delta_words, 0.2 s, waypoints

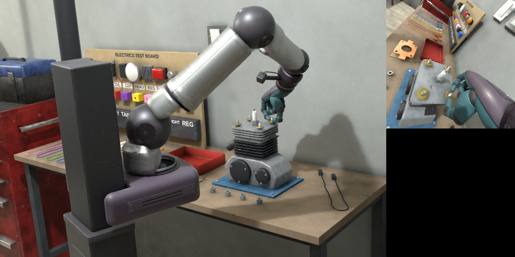R 219 453 1673, 0 100 0, -41 0 91, 7, tips 17 30 107, 18 62 108, 6 43 65, -10 40 58, -21 41 53. Base. Camera 1451, -2 26 97, 100 7 0

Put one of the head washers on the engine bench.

R up 17 close 7t500502498i501495498m500501499r500502499l500501499 B500500500
